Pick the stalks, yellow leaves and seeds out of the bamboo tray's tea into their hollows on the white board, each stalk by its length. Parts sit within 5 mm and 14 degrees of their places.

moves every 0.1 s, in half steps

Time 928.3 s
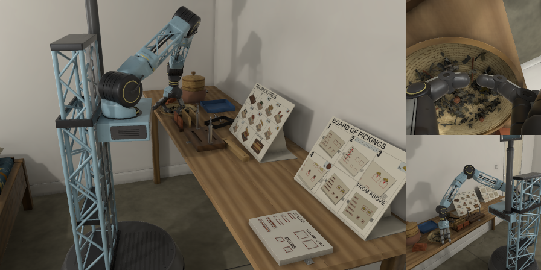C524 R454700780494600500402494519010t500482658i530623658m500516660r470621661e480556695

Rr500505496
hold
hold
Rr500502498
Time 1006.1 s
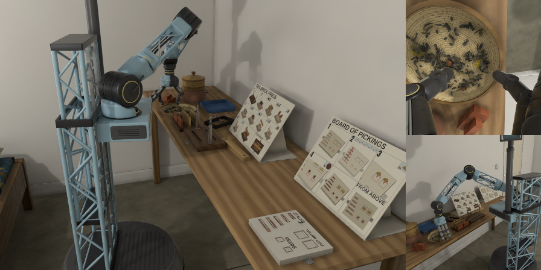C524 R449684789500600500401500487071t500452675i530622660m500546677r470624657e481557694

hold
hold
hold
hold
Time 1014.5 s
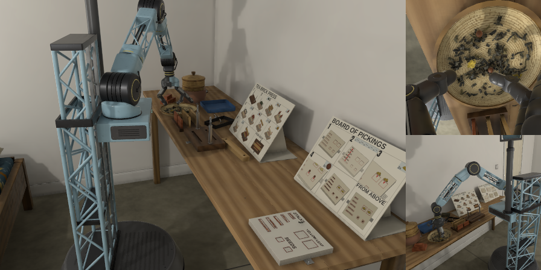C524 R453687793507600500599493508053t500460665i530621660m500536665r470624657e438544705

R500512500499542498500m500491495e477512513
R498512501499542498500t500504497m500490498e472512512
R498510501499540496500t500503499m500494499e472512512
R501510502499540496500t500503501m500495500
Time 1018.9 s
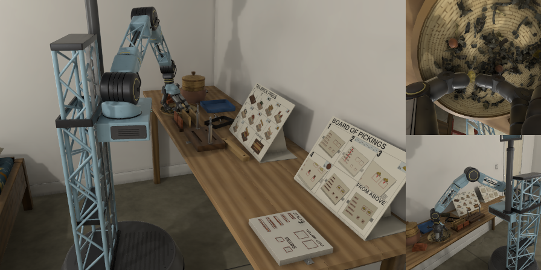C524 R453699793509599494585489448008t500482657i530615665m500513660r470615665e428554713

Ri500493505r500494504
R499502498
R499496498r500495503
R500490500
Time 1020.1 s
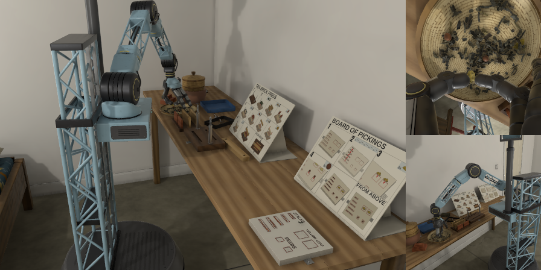C524 R456688790509599494585489448007t500482657i530608670m500512660r470603672e429546708

R513500488i500499500
R505500495i500501499
Ri500499500
Ri500497502
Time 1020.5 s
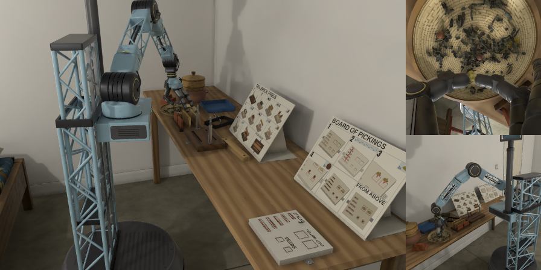C524 R458688789509599494585489449007t500482657i530607670m500512660r470603672e430546707

hold
hold
hold
hold
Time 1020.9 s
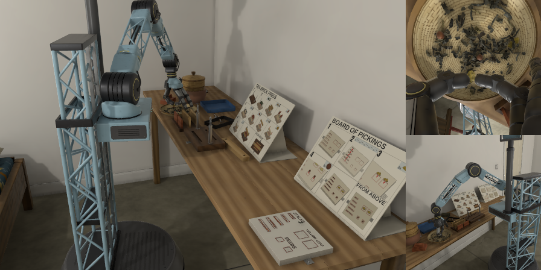C524 R458689789509599494585489448007t500482657i530604672m500512660r470603672e430546707

hold
hold
hold
hold
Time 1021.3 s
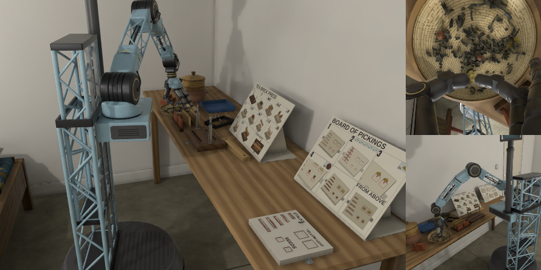C524 R458689789509599494585489448007t500482657i530604672m500512660r470603672e430546707

hold
hold
hold
hold
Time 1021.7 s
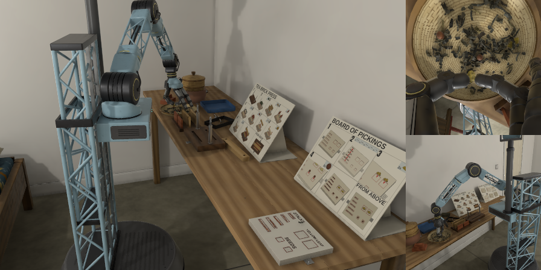C524 R458689789509599494585489448007t500482657i530604672m500512660r470603672e430546707

hold
hold
hold
hold
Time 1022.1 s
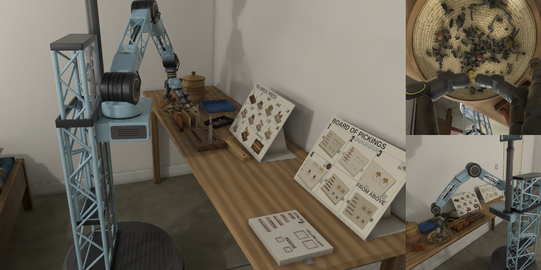C524 R458689789509599494585489448007t500482657i530604672m500512660r470603672e430546707

R501478496
R505456488
R516440467500498500500
R527442441500496500500
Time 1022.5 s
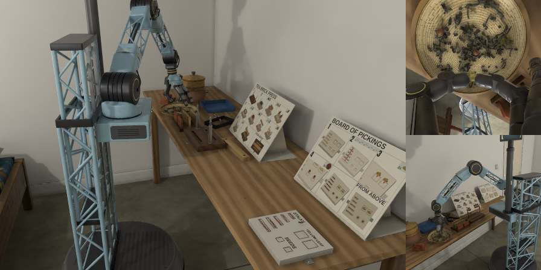C524 R459681786509599494585489449007t500482657i530604672m500512660r470603672e430540703

R541446416500496500500
R548452397500494500500
R553458384498492501500
R552462380498492501500
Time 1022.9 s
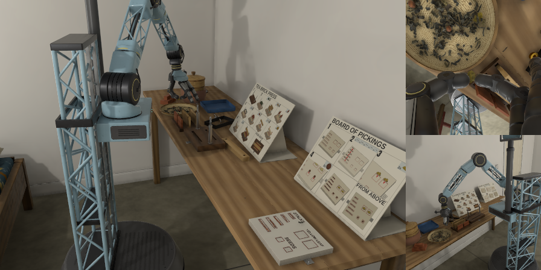C524 R468672766510599495587489453007t500482657i530604672m500512660r470603672e434525689

R554464379498492501500
R556464379498492501500
R556466379498492501500
R555468377498490501500
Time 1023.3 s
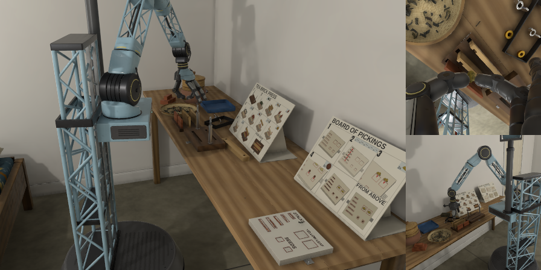C524 R479664741510599496590490458007t500482657i530604672m500512660r470603672e438512672

R555470377498490501500
R555470377498490501500
R555472377498490501500
R555476377498488501500
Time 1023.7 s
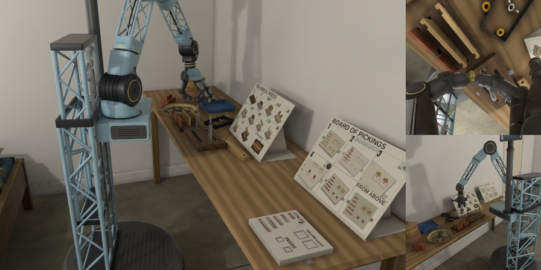C524 R490658715510599497593490465007t500482657i530604672m500512660r470603672e442503654

R555480377498488501500
R555484375498488501500
R555486375498490501500
R554490373500488500500
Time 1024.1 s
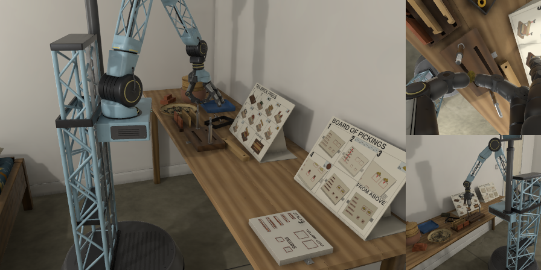C524 R501655689509600498596490473007t500482657i530604672m500512660r470603672e444497639

R552494373500488500500
R552498373498488501500
R554500373498488501500
R555502375498488499500
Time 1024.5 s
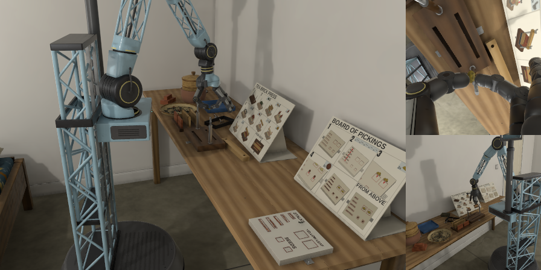C524 R512654663509600499598491482007t500482657i530604672m500512660r470603672e446494627

R553504375498488499500
R549506378498488501500
R548510381500488500500
R547512383500488500500
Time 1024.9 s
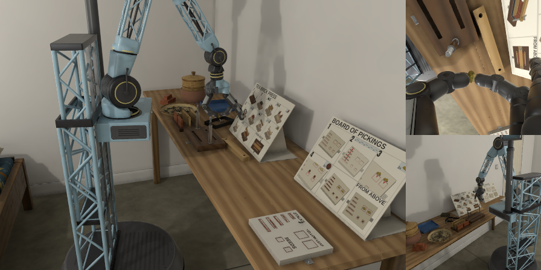C524 R522656638509600500599491491007t500482657i530604672m500512660r470603672e450494619

R545514386498488501500
R546516390498490499500
R544518390499490498500
R542518391499488498500
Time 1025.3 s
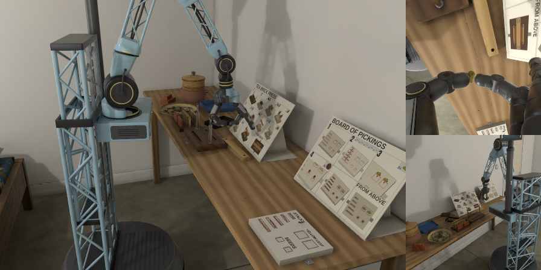C524 R531659615509600500600491499007t500482657i530604672m500512660r470603672e458496611

R544518390498488501500
R544520388498490501500
R545520386500490500500e548522458
R544520382499490498500e549524451
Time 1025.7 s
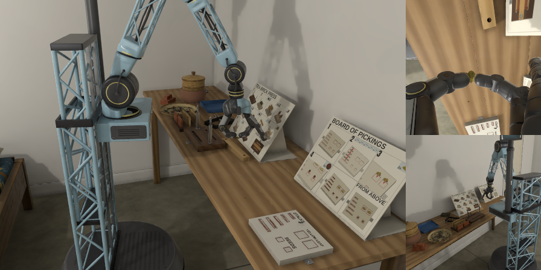C524 R540663591509600501599491507007t500482657i530604672m500512660r470603672e469500602

R544520380499488498500
R545520378499488498500
R548522375500490500500
R548522375498490501500
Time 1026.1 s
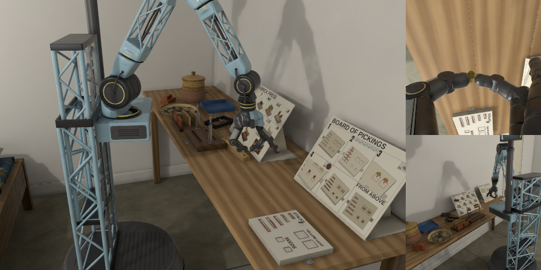C524 R550667566508600502598491516007t500482657i530604672m500512660r470603672e479506588

R548522373498490499500
R545520371499490498500
R545520371499490498500
R546522373499490498500
